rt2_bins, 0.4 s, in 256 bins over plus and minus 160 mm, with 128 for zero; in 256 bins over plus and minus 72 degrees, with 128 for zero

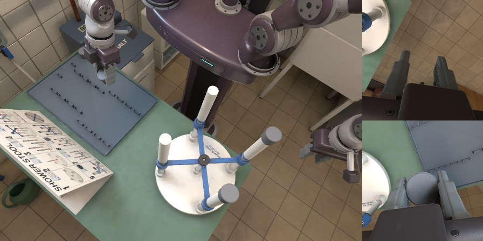R 373 -147 338, 20 7 -98, -17 -98 -10, 42. L 191 476 335, 0 0 -100, -38 93 0, 36. Base. Camera 617 243 968, -39 -18 -90, -60 79 10

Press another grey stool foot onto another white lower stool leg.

0 147 194 165 130 121 166 169 128 128 128 128 128 128 156 128 128 128
